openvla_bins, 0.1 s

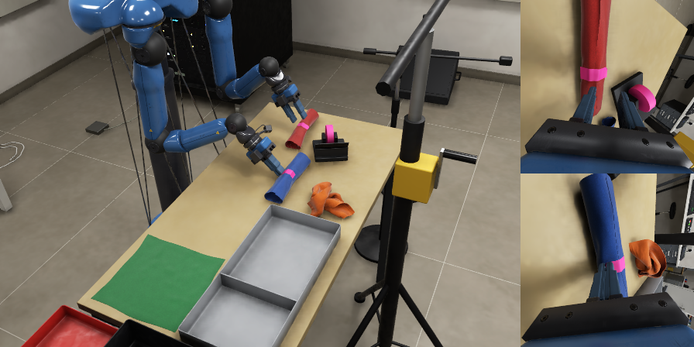R 68 -9 1873, 68 72 13, 57 -41 -71, 1. L 147 -217 2054, 52 80 31, 72 -22 -66, 40. Base. Camera 1165, -6 -80 -60

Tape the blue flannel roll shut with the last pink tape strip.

128 128 128 128 128 128 34 128 128 128 128 128 128 109 128 128 128
